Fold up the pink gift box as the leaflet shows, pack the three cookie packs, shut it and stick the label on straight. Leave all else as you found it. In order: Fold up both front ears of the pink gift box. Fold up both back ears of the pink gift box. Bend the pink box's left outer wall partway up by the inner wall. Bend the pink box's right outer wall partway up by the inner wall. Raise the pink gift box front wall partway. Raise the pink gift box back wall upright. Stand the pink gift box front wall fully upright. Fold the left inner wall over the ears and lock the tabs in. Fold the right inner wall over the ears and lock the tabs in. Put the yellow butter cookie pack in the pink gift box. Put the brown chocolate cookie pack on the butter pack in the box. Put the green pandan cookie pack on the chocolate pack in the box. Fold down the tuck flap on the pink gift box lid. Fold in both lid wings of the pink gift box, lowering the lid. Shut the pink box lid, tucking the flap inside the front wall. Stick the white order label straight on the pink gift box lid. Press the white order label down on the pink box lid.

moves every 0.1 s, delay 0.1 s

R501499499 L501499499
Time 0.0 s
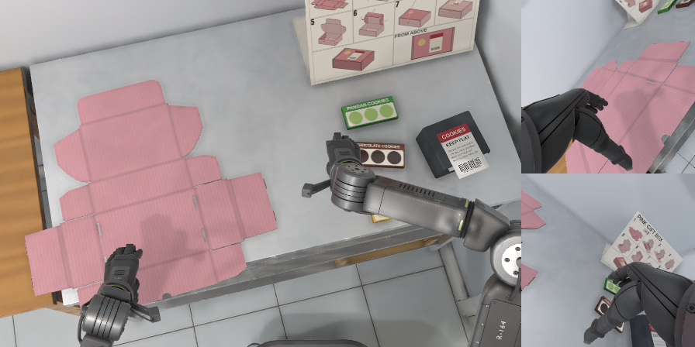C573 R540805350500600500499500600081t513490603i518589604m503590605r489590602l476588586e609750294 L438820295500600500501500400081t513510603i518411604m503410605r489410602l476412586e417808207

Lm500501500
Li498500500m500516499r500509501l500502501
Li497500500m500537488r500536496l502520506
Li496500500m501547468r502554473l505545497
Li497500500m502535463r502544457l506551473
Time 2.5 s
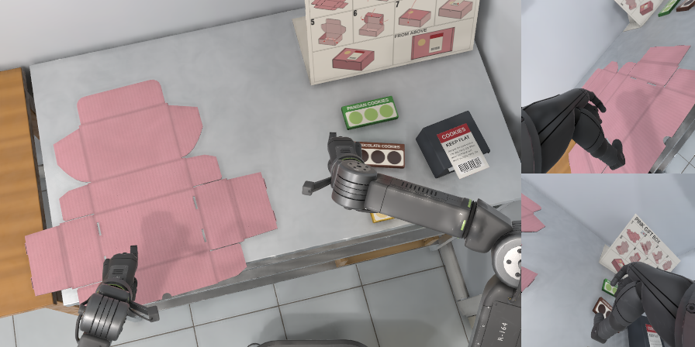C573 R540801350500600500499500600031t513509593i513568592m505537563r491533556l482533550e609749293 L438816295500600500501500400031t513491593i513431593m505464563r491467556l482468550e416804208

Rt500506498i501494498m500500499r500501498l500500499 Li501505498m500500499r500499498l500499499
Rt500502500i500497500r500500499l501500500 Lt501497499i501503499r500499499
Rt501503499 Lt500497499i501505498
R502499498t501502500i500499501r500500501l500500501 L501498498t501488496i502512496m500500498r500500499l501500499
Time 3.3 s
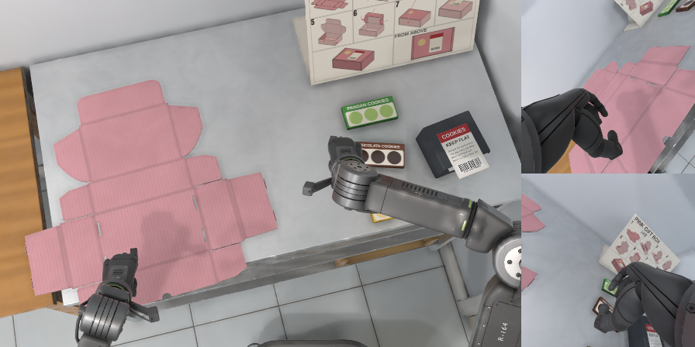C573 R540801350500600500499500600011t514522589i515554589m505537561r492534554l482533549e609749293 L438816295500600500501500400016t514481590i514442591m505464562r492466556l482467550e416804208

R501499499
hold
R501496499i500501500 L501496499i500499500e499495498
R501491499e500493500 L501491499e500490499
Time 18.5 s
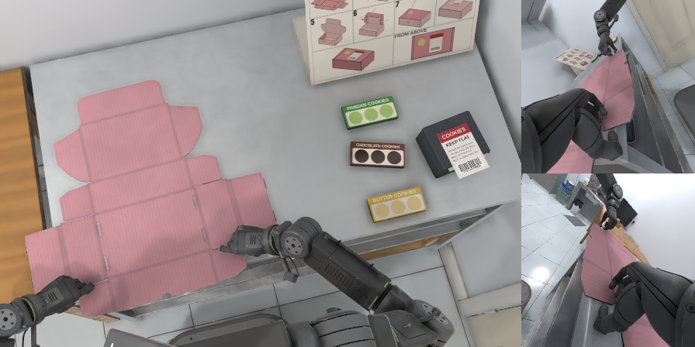C573 R490849312479598501403479507019t514518590i514561592m505537562r492534556l482533550e578798265 L402849287517598512421521442018t514482590i514439591m505463562r492466556l482467550e380785202

R501503500 L501503500
R500500500500500500500 L500500500
Lt501501501
R500499500 Lt501501502
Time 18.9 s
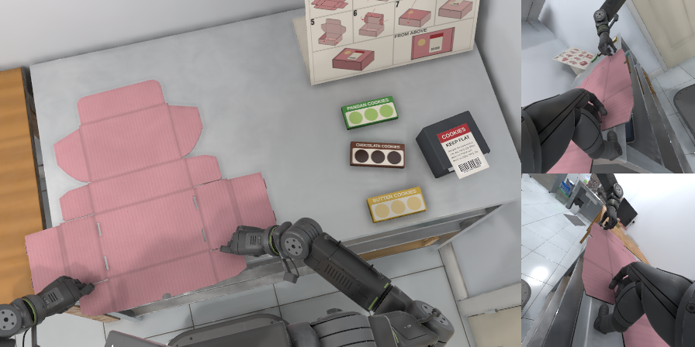C573 R491849312479598501402479507018t513518590i514561592m505537562r492534556l482533550e577798265 L402850287517598512421521442018t513482589i514439591m505463562r492466556l482467550e380785202

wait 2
L501500499t500502501
Lt500502501
R499500499 L502500500
R497500498 L504500500
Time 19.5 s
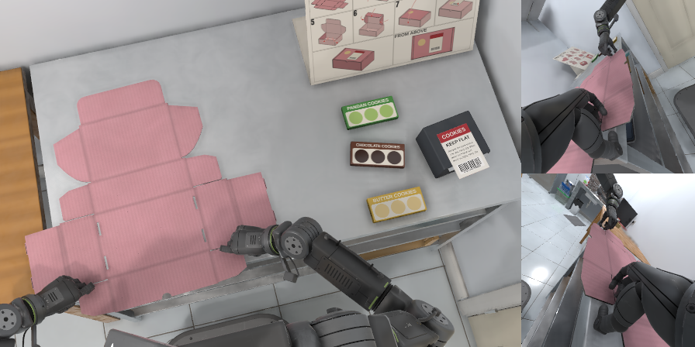C573 R491849312479598501403479507019t514518590i514561592m505537562r492534556l482533550e578798265 L403849287517598512421521442018t514482591i514439591m505463562r492466556l482467550e380785202

R495500497 L507500501
R494500497 L508500501501501500500
R494500497 L509500501
R494500497501500500500t501500501 L509500501
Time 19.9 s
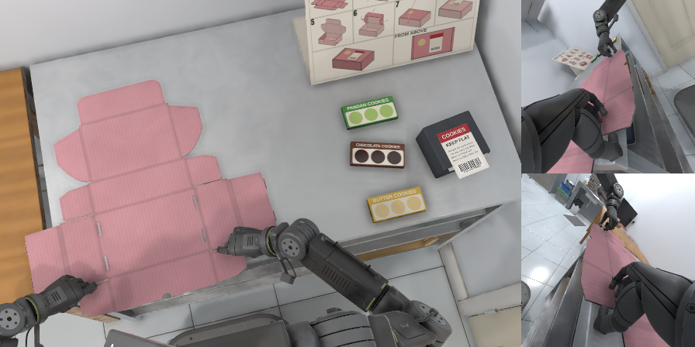C573 R489849311479598501403479507019t513518590i514561592m505537562r492534556l482533550e577798265 L404849287517598512421521443019t513483591i514439591m505463562r492466556l482467550e380785202

R495499498 L507500501
R496498498 L505499500t501499500
R500497500500500500500t502502500 L507497502
R504495503t502503499 L511495506t502497499
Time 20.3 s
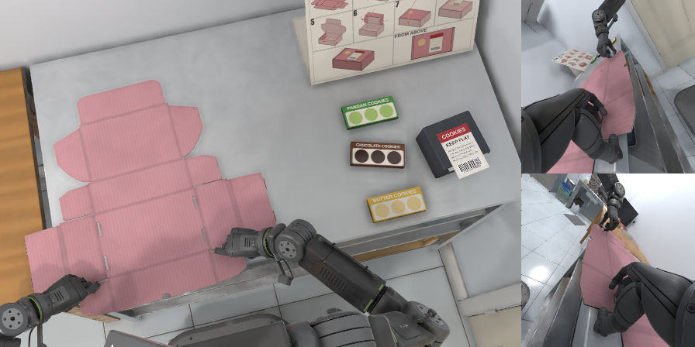C573 R488849311479598502402479507021t513515592i514561592m505537562r492534556l482533550e576799265 L406849287516598513420521443022t512486592i514439591m505463562r492466556l482467550e380786202

R511494506 L517494511500501500500t503496498
R517494509500501501500t503505498 L522494515t503495498
R521495511500502501500t503506497 L525495517500501499500t503493497
R523496512t503507497 L526496518500501499500
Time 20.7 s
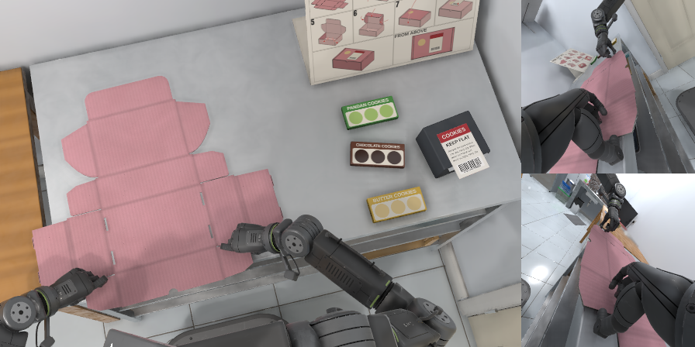C573 R492847313480598502402479507023t513514592i514561592m505537562r492534556l482533550e578797266 L410847291516598512420520444023t513487592i514439591m505463562r492466556l482467550e380787204

R523497513500502500500t503507497 L527496519500502499500t503492497
R522497513500502500500t503508497 L527496519t503491497
R522497513500502500500t503508497 L528496519501502500500t503490497
R522497512500502500500t503509497 L528496519t503490496
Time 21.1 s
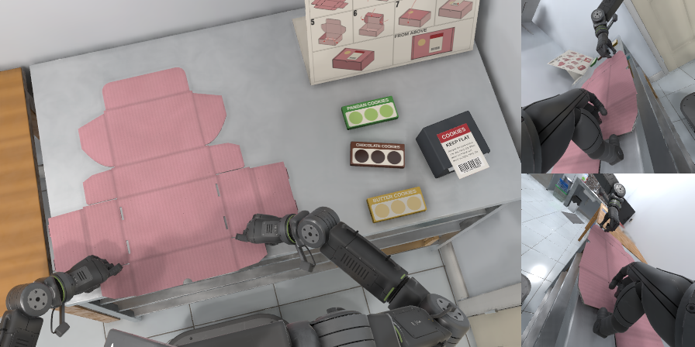C573 R500846318480598503403480509022t513514591i514561592m505537562r492534556l482533550e583793267 L418846298517598511419520446023t513486591i514439591m505463562r492466556l482467550e382791210

R517495509 L524494515t503489496
R507492504t504509497 L518491509500500499500t503489497
R498489500500501501500t504510497 L513489504
R492487498 L512487502t504491498
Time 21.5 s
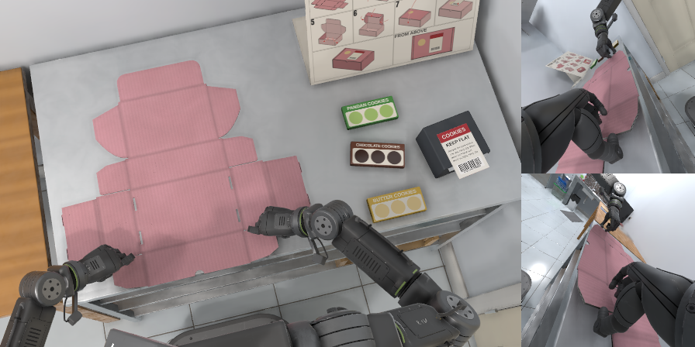C573 R506844322480598503403480510021t513515590i514561592m505537562r492534556l482533550e587789268 L425844302516598512418520447021t513485590i514439591m505463562r492466556l482467550e384794216

R489486497 L513487502
R487487496 L514487503
R485488496t504508499 L516488503t505491499
R483489496t504507500 L518489503
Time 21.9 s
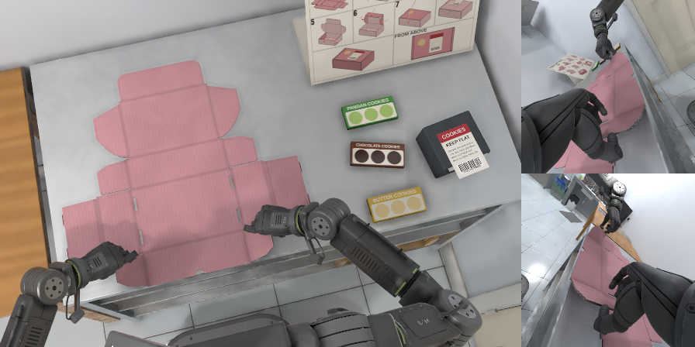C573 R503838321480598503403480511018t513518588i514561592m505537562r492534556l482533550e587788269 L427838303516598512418520447020t513484589i514439591m505463562r492466556l482467550e383794216

R482491496t504506501 L520491504t504492500
R481492496 L521493504
R480493495t503502503 L522494504
R479494495t502499504 L522496505t503499502
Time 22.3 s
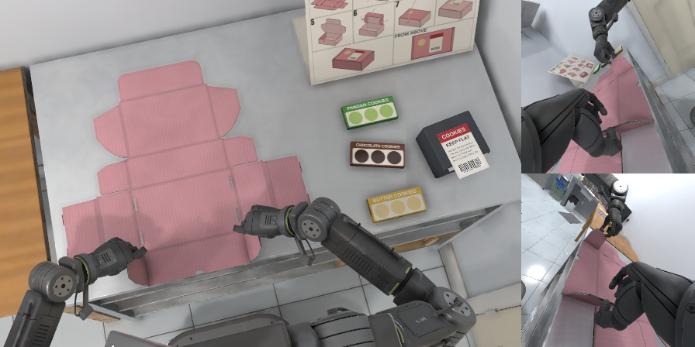C573 R498834320480598503403479511012t516524587i514561592m505537562r492534556l482533550e585790270 L433834304517598511418520447013t515476587i514439591m505463562r492466556l482467550e384796219

R477496494t501497505 L523497505t501502503
R476498494t500495505e481516500 L524498505t500505504
R475502493t499493505 L525501504t499507505
R476505493t498491504 L525504504t498508505
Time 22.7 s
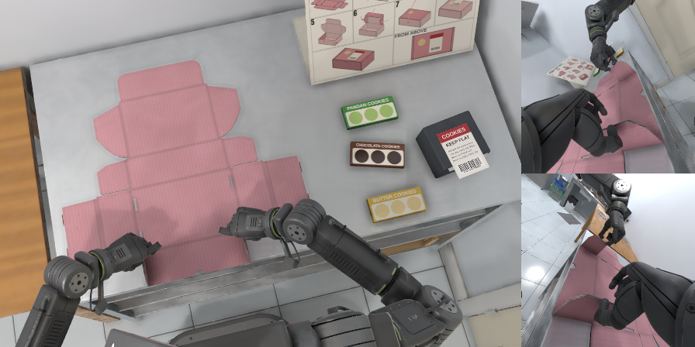C573 R490832318480598503403479511011t517525589i514561592m505537562r492534556l482533550e581794271 L441832307517598511418521447012t517476588i514439591m505463562r492466556l482467550e388799222

R477508493t498490504 L524507504t498508504e519512506
R478510494t498489504 L523510504t498508503e520511506
R480513495500500504500t498494501 L520513504502500497500t498504501
R484519495501500510500t499498500 L516519502506501492500
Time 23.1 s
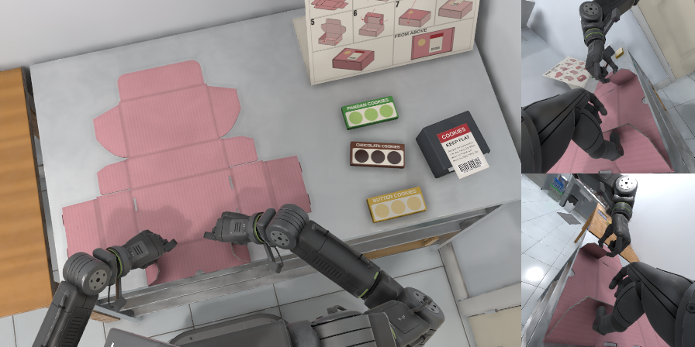C573 R482835316479598503403479511022t514514593i514561592m505537562r492534556l482533550e574799271 L449835308517598511418521447021t514484593i514439591m505463562r492466556l482467550e394803224

R490524495502500514500t499500499 L511523500508500488500t499500499
R495526496502500516500t500502499 L506526499509500486500
R498521499502501513500t500502498 L502522499508499489500t500499499
R500513500t500502498 Lt500499499
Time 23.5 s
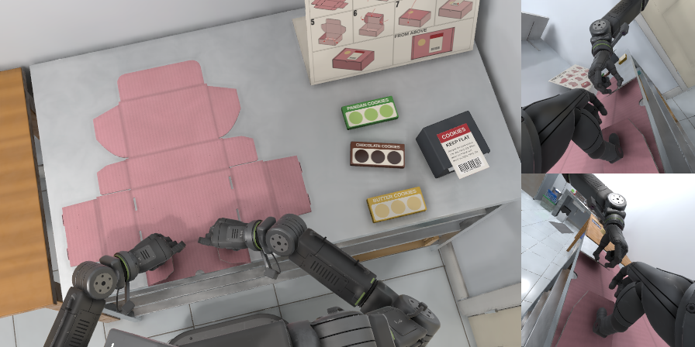C573 R478843315464593504407464510022t513515592i514561592m505537562r492534556l482533550e572801268 L454843309531593520422536450021t513485592i514439591m505463562r492466556l482467550e397804222

Rt500502499 Lt500498499
R500501499501500501500t500502499
hold
hold
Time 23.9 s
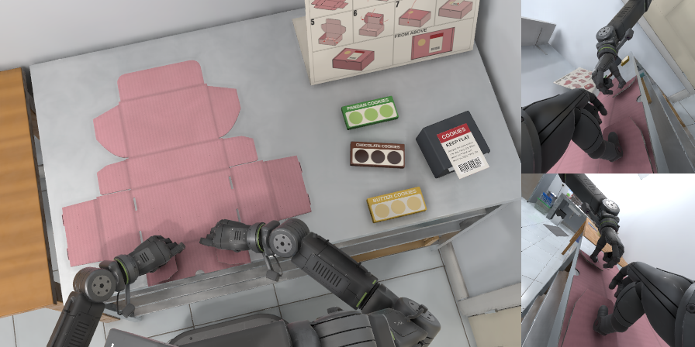C573 R478845315460591505409460511019t514517590i514561592m505537562r492534556l482533550e572801266 L453845309533591523423541450019t513483591i514439591m505463562r492466556l482467550e397804220

R501498500 L500498499
R502486500499500498500 L498487499499500501500t501499499
R506473502499500496500 L494473499497500502500
R514462508499500493500 L484462501495500505500
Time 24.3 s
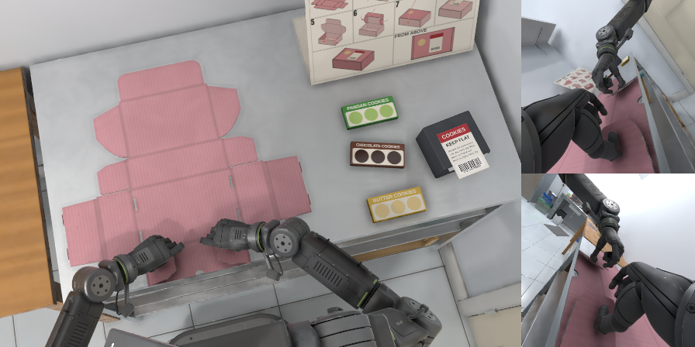C573 R478844315460592505409460511019t514518590i514561592m505537562r492534556l482533550e573801267 L453844309533592522423540450019t513483590i514439591m505463562r492466556l482467550e397804220

R522460514499500492500 L474459503495500507500t500499500
R527466519499500492500 L467466505495500507500t500500501
R528476520499500494500 L465476506497500506500e479487509
R528482520499500495500 L465482506497500504500e481488508
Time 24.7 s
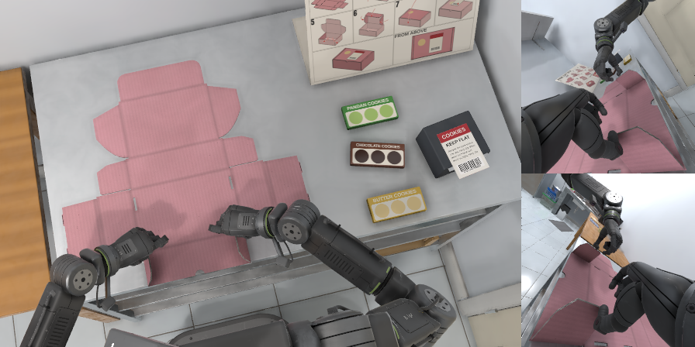C573 R486830320470595504405469511019t514518590i514561592m505537562r492534556l482533550e578796272 L444830310526595517421531448018t514482590i514439591m505463562r492466556l482467550e389800223

R527486522499500496500 L466486508498500503500e483489508
R523493531499500496500 L466493518498500503500e487492518
R517501542 L467501530
R513507549500500498500 L467507540499500502500
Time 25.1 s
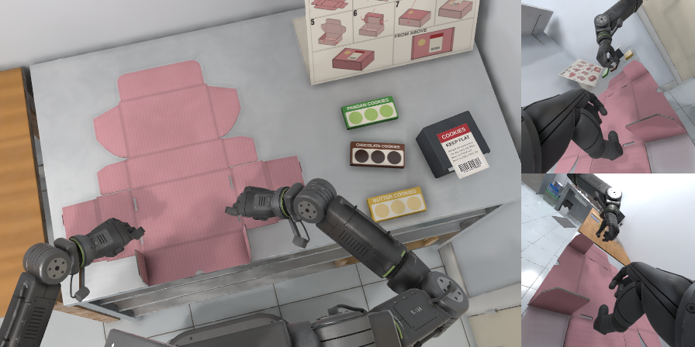C573 R495826330475597503404474512019t514518590i514561592m505537562r492534556l482533550e583790277 L432826314522597514419526447018t514482591i514439591m505463562r492466556l482467550e383796226

R511509552500500498500 L468509543499500502500
R511509552500500498500 L468508543499500502500
R510508551500500497500 L468508541499500503500
R511508551 L468508541
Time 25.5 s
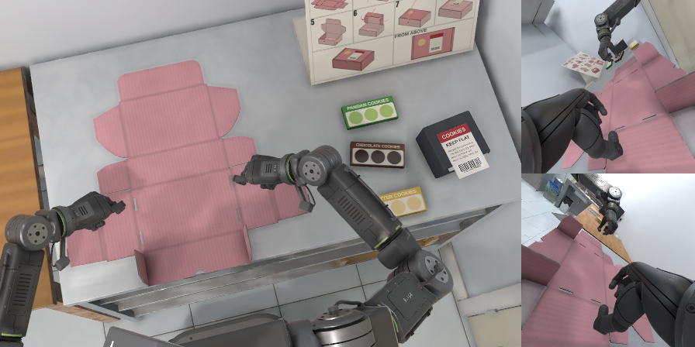C573 R499830348477597502403477511019t514518590i514561592m505537562r492534556l482533550e577791287 L420829330520597512419524447018t514482591i514439591m505463562r492466556l482467550e382796239

R510509550501500497500 L469509541500500502500
R504516545 L477516539
R498524540 L485524537
R494530536 L490529534
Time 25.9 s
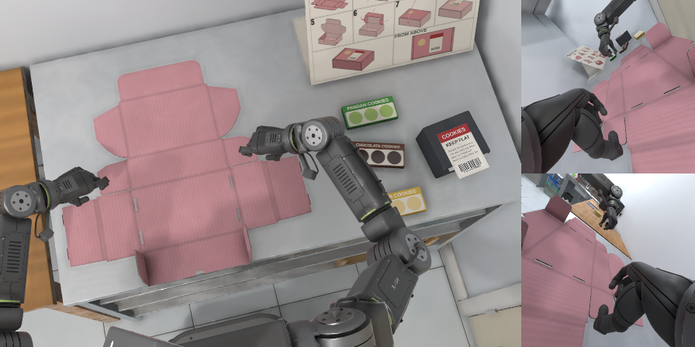C573 R501834366479598502403479511019t514518590i514561592m505537562r492534556l482533550e568790298 L410834344519598511418522447018t514482591i514439591m505463562r492466556l482467550e384794254

R493530532 L493530532
R493526520 L497526521
R494521508 L501522510500499502500
R496518500 L503517502
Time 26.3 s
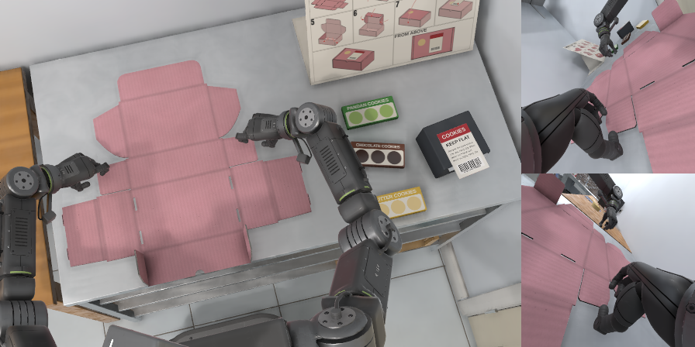C573 R498844376479598501403479511019t514518590i514561592m505537562r492534556l482533550e555790306 L407844354519598511418522447018t514482591i514439591m505463562r492466556l482467550e391792267

R497515497 L504515499
R498510498 L503510499
L502505499500500500500
hold
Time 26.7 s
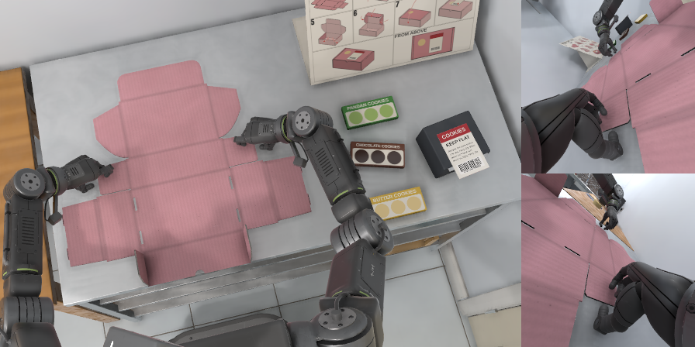C573 R498849376479598502403479511019t514518590i514561592m505537562r492534556l482533550e551791307 L408849355518598511418521446018t514482591i514439591m505463562r492466556l482467550e394792269

hold
hold
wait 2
R498500498 L502500500
R495500498 L505500501
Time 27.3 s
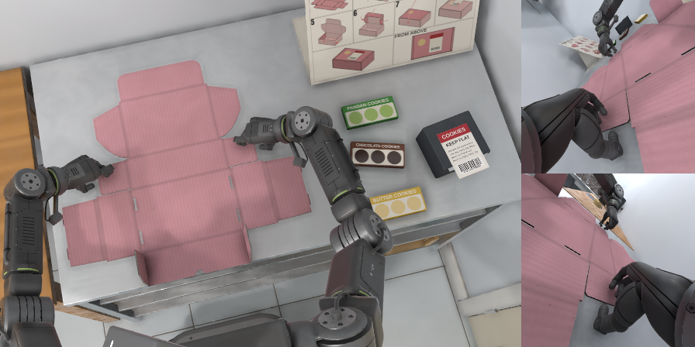C573 R497849376479598502403479511019t514518590i514561592m505537562r492534556l482533550e551791307 L408849355518598511418521446018t514482591i514439591m505463562r492466556l482467550e394792269

R493499497 L507499501
R493499497500501500500 L507499501
R493499497 L507499501
R494499497 L507499501
